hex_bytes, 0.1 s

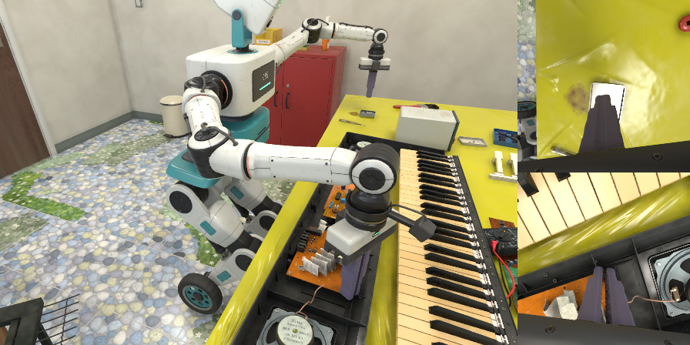R 170 480 399, 0 100 0, -80 0 -60, 6. L 529 422 1485, 0 100 0, 99 0 -11, 0. Base. Camera 516, 0 50 87, 100 0 0

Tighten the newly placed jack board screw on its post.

800800800803800A99F40800800800800800800FFF800800800
